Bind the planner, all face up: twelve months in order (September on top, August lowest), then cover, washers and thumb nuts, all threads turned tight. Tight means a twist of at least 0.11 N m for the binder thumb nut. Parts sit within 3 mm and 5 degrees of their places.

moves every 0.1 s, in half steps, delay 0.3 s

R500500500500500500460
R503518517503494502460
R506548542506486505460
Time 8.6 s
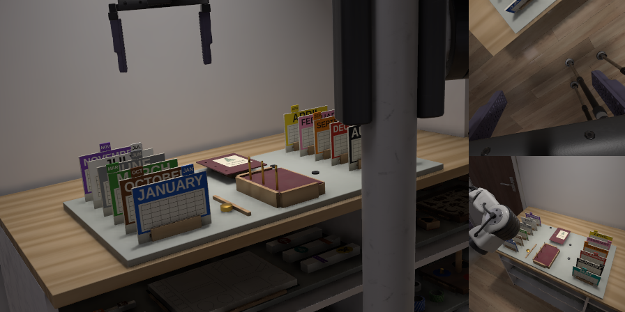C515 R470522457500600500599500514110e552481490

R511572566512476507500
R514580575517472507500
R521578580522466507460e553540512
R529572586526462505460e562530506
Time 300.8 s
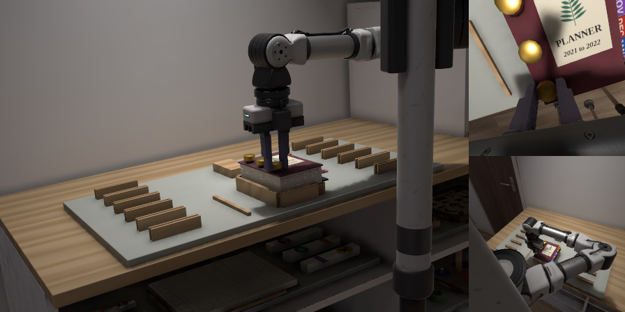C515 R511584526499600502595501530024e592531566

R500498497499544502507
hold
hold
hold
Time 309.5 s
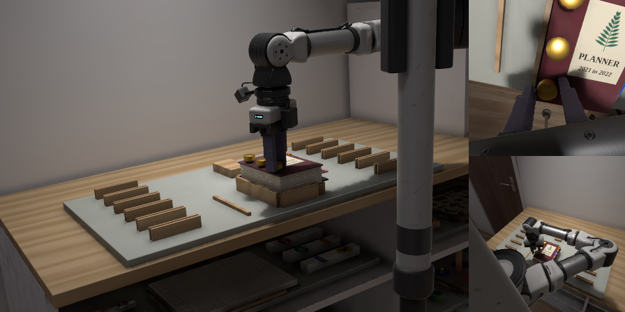C515 R511584526498600502547500588031e592525566

R500500500501382498500
R500500500503380500500e497476500
R500500500501380498500
R502500501502380497500
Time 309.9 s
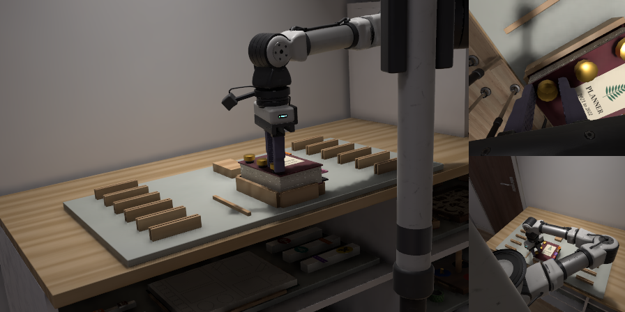C515 R511584526498600501466498594031e592521567

R500500500501382498500e497480500
R500500500501382498500
R500500500501380498500
R500500500501380498500e497484500
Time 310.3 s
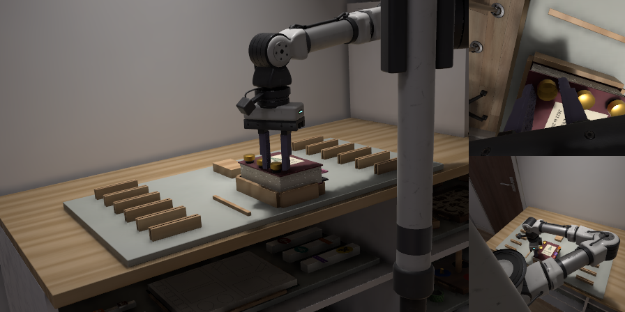C515 R511584526498600502407498538031e591517567

R500500500501380498500
R500498500503380500500
R500500500501380498500e497486500
R500500500501384498500
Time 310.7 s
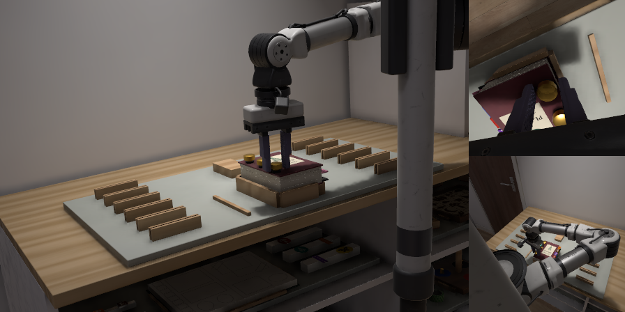C515 R511584526498600501410499457031e591514567

R500500500501402498500
R500500500501426498500
R502500501501458498500e500490500
R500500500500484500500
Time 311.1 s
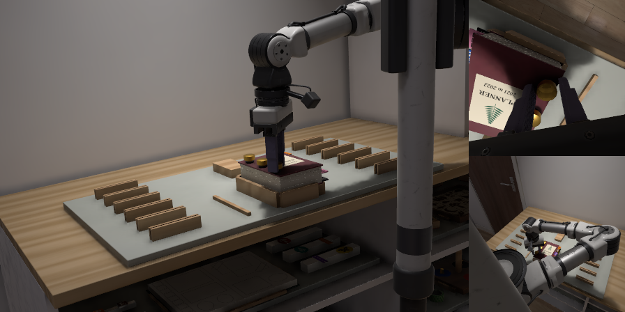C515 R511584526498600502471501404031e590511567

hold
R499498502500500500469
hold
hold
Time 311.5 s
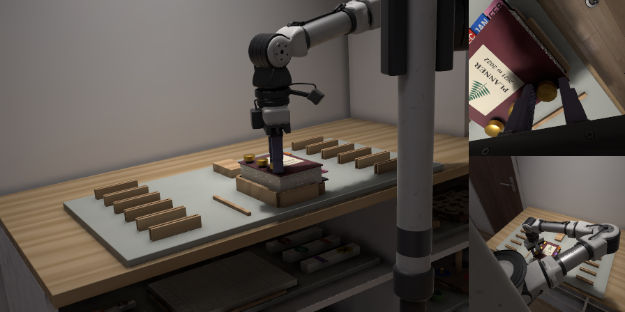C515 R511584526499600502506502400031e590509567

hold
R500500500
hold
hold
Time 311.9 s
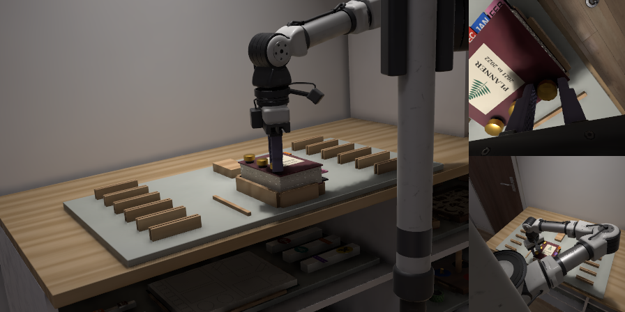C515 R511584526499600502506502400025e590509567

hold
R500500500499546502500
R500500500499594502500
R500500500499618502500e502510501
R500500500499618502500
R500500500498620503500
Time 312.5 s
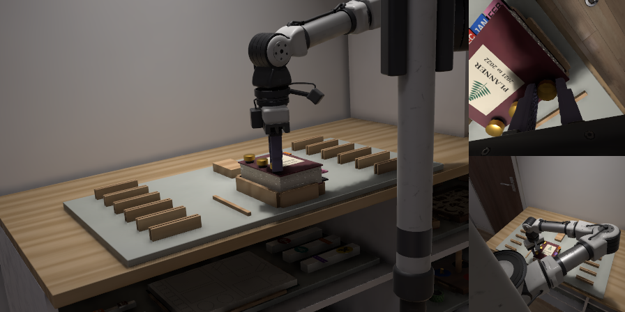C515 R511584526498600502496501400024e590510567

R500500500498620503500e507514500
R500500500498620503500
R500500500499620502500
R500500500499620502500e503516500
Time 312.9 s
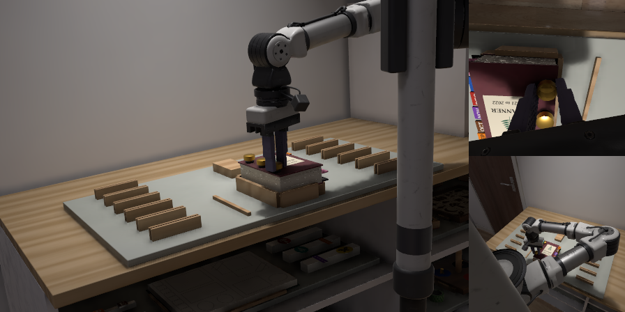C515 R511584526499600502424500435024e590513567

R500500500498618503500
R500500500499618504500
R500500500499620504500e504520498
R500500500499620502500
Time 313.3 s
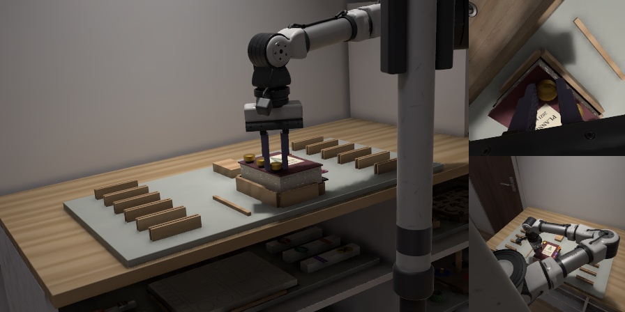C515 R511584526499600502401499513024e591516567

R500500500499620502500e503516500
R501500498499620502500
R501500498498620503500e504516498
R501500498498618503500
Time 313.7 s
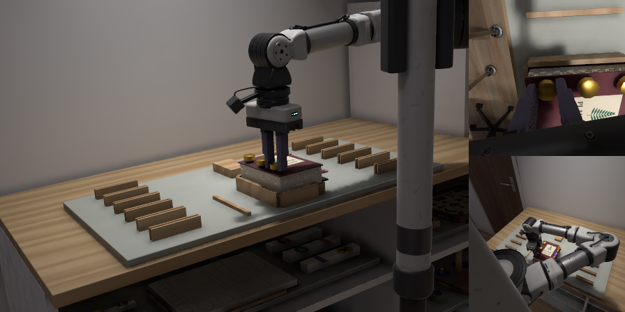C515 R511584526498600502443498582024e592520567

R501500498498618503500
R501500498498620503500e504526495
R501500498496620502500
R500500497496620502500e502524497
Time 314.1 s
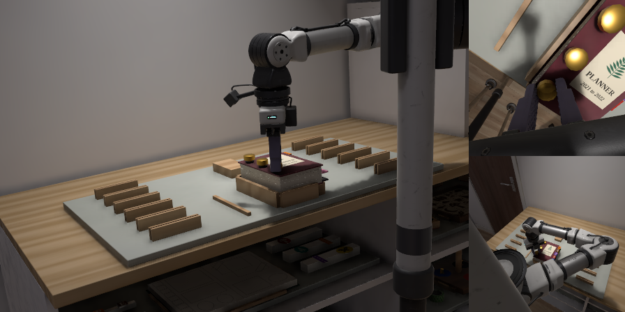C515 R511584526498600502523498597024e592523567

R500500497496620502500
R500500497498620503500
R500500497498616503500e505530494
R500500497498598503500
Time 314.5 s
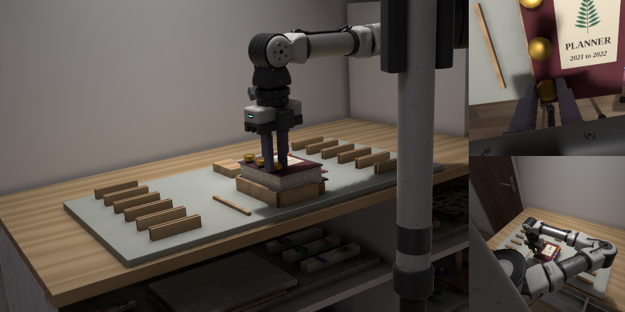C515 R511584526498600502587500549024e592529566

R500500497498574503510
R500500497499542502507
hold
hold
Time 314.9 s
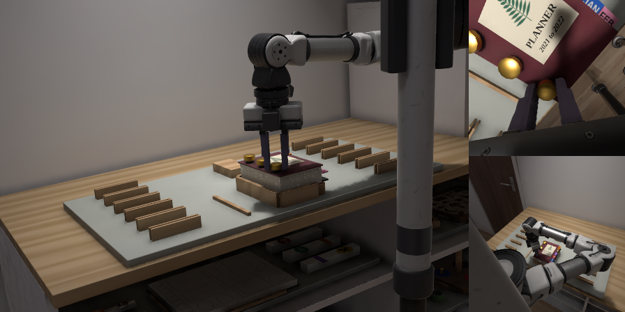C515 R511584526499600502596502473024e592534565

R500500500500492503500
R500500500502454501500e500484503
R500500500501412498500
R499500502502386497500e500466507
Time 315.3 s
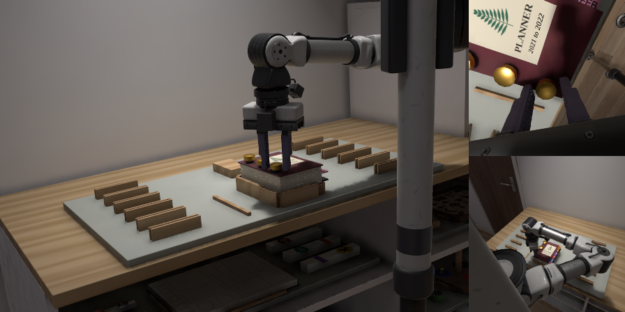C515 R511584526499600502589502455034e592536565

R500500500501382498500
R502500501501380498500
R500500500501380498500e499470504
R499500502502380497500
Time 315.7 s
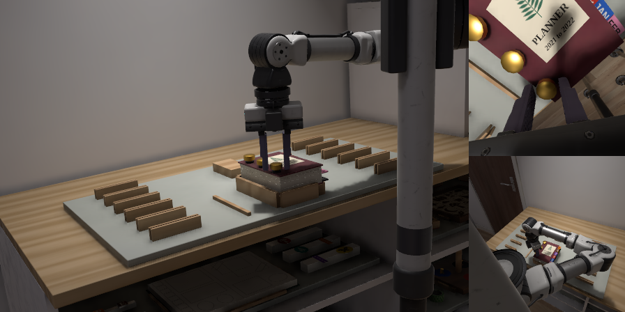C515 R511584526498600502600502504031e592532565

R500498500502382497500
R500500500501382498500
R500500500501380498500e500476503
R502500501502380497500
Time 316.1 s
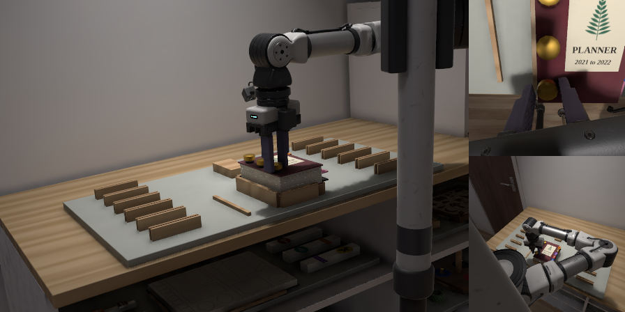C515 R511584526498600502564500577031e592526566

R500500500502380497500
R500500500501380498500e497478500
R500500500501380498500
R500500500501382498500
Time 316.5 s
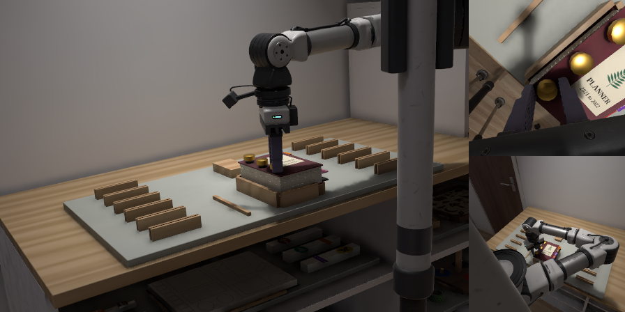C515 R511584526498600502486498599031e592522567

R500500500502382497500e497480500
R500500500502380497500
R500500500501380498500
R500500500501380498500e500484500
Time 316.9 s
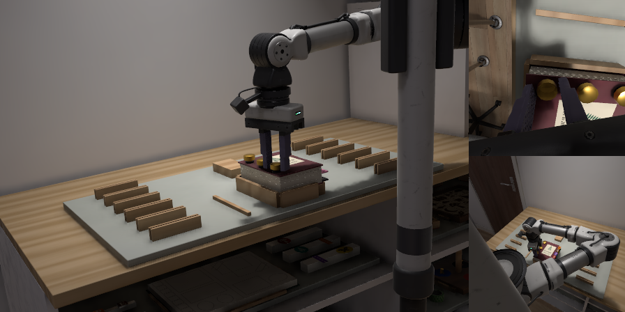C515 R511584526498600502417497556031e592518567

R500500500501382498500
R500498500501380498500e497480500
R500498500501380498500
R502500501501380498500
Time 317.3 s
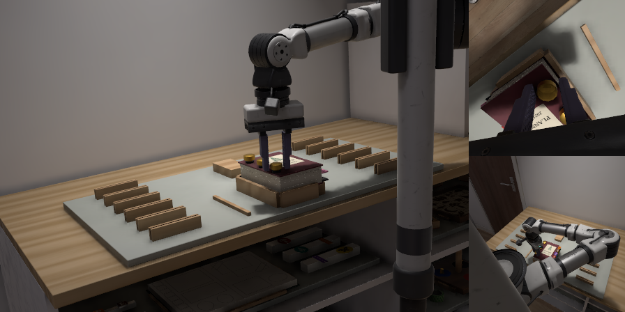C515 R511584526498600502403499476031e591514567

R500502500501384498500e497486500
R500500500501402498500
R500500500503426500500
R500500500500458500500
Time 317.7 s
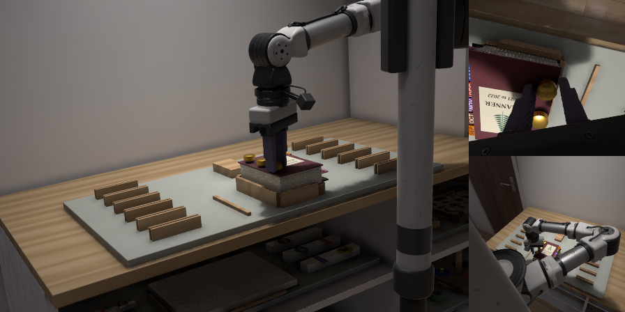C515 R511584526498600502453500412031e591511567

R500500500500484500500
hold
R500500500500500500469
hold
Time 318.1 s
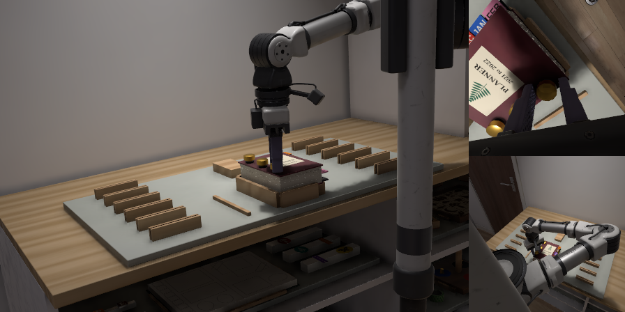C515 R511584526498600502505502400031e590509567

hold
hold
hold
hold
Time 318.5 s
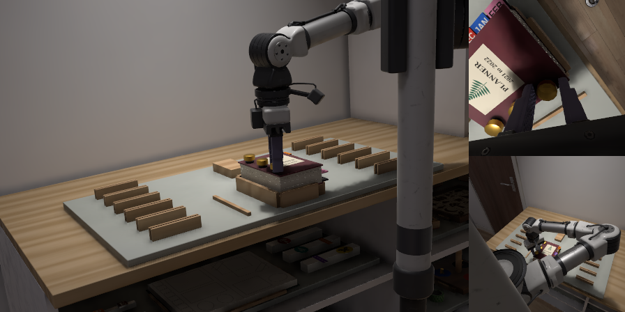C515 R511584526498600502506502400025e590509567

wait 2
R500500500500546500500
R500500500499592502500e500506500
R500500500499618502500
R500500500499620502500
R500500500498620503500e503514500
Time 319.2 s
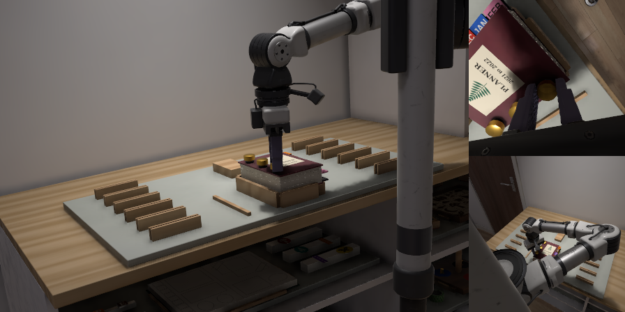C515 R511584526498600502496502400024e590510567

R500500500498620503500
R500500500498620503500
R500500500499620502500e503514500
R500500500498618503500
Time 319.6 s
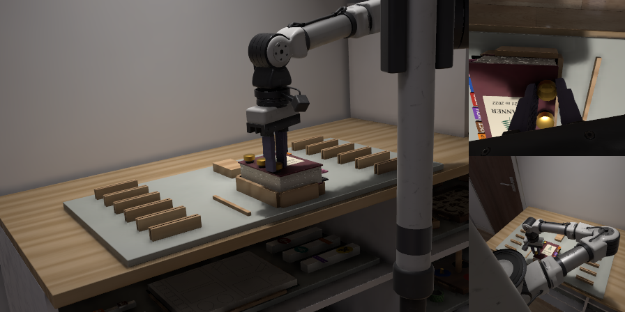C515 R511584526498600502424500435024e590512567

R500500500498618503500e501512498
R500500500498620503500
R500500500499620502500
R500500500499620502500e504518498
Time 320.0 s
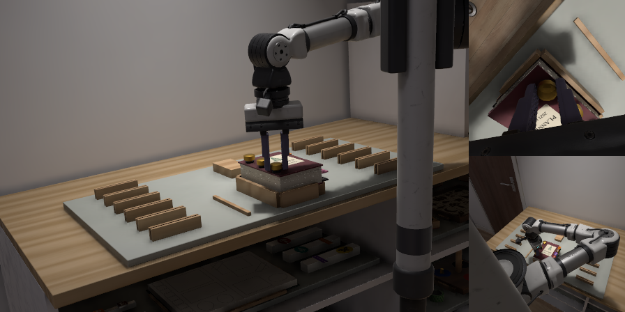C515 R511584526499600502401498513024e591515567

R500500500499620502500
R501500498498620503500
R501500498499618504500e504518498
R501500498499618502500
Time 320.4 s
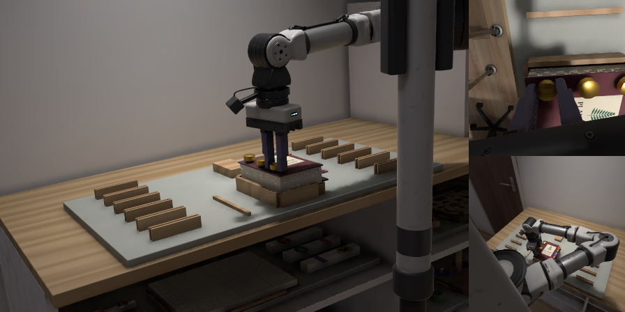C515 R511584526499600502443498582024e591519567

R501500498499620502500
R501500498498620503500e504524495
R501500498498620503500
R501498498496618502500e501522496
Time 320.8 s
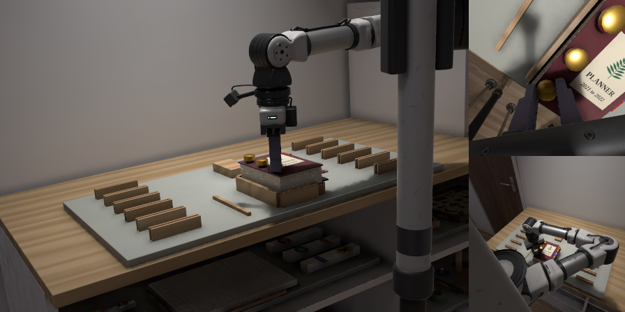C515 R511584526498600502522498597024e592523567

R500498497496620502500
R500498497498618503500
R498498499498608503500e502524494
R500500500499570502500
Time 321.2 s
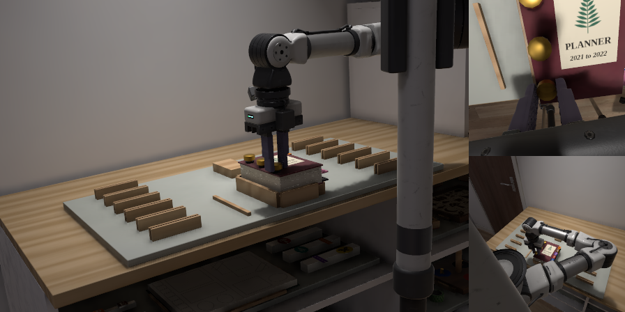C515 R511584526498600502587500549024e592528566

hold
hold
hold
hold
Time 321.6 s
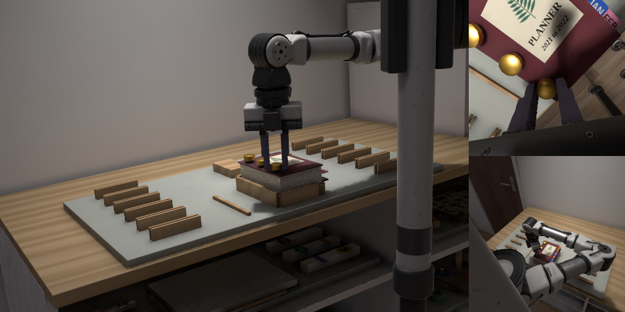C515 R511584526498600501598502482024e592533565

hold
hold
R500500500500500500510
R500500500500500500507
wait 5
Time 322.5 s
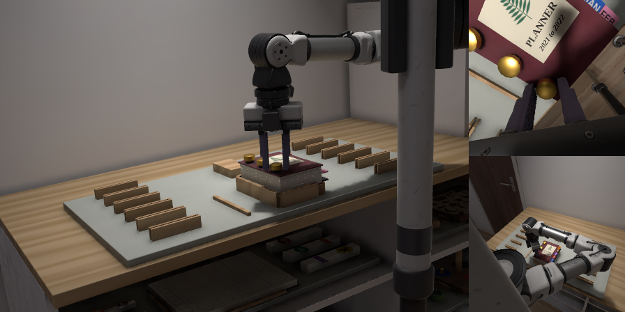C515 R511584526498600502598502480034e592533565

hold
R500478500
R503454500500500500539
R507428500
R516418499e507438508
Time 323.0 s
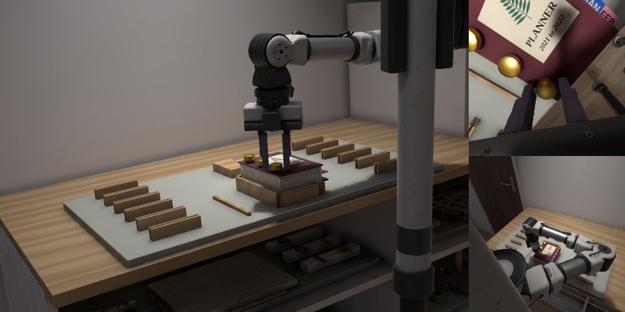C515 R511584526498600502598502480031e592533565

R528418499e522416507
R542426496e536426502
R556442494
R565456496e569462491
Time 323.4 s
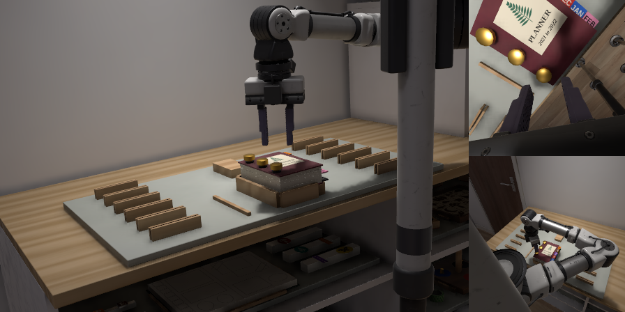C515 R513569526498600502598502480045e593526566

R560472497e567454487
R548484496e554462488
R527494497
hold
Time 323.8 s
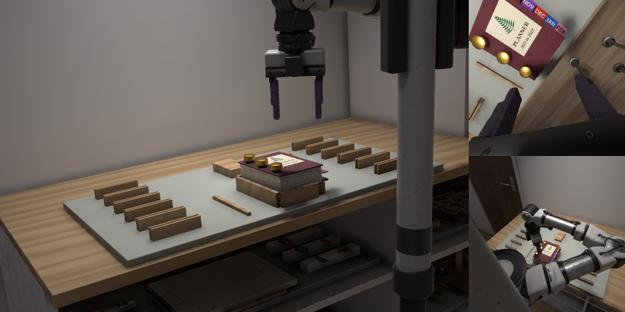C515 R525558525498600502598503480070e603515566

R500500500
R500500500500502500500
hold
R500500500
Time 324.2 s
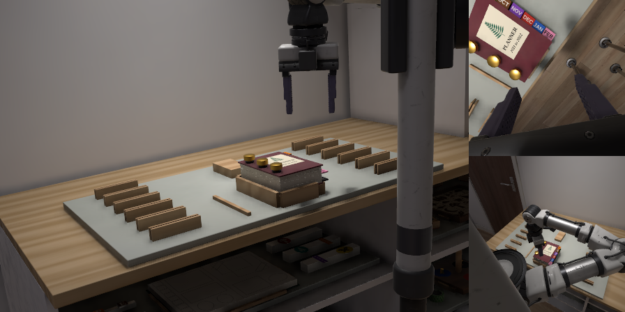C515 R530557524498600502598502480070e610510564

hold
hold
hold
hold
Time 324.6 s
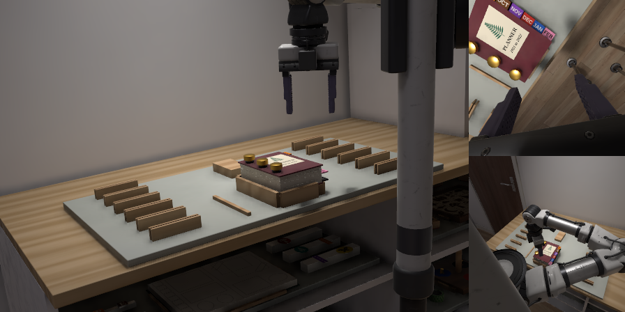C515 R530557524498600502598502480070e610510564

hold
hold
hold
hold
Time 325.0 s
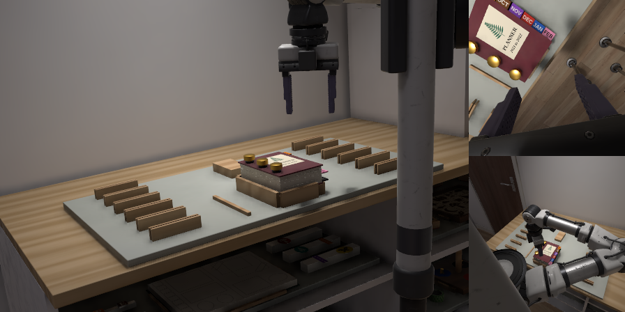C515 R530557524498600502598502480070e610510564

hold
hold
hold
hold
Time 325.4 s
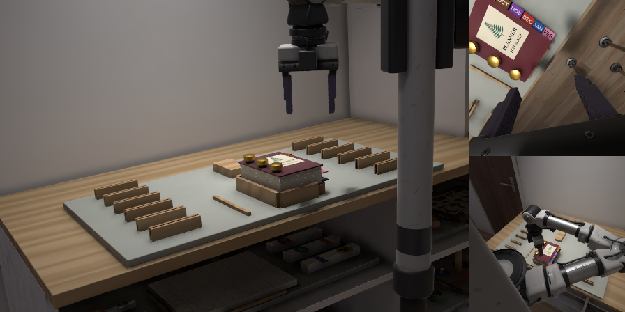C515 R530557524498600502598502480070e610510564

done
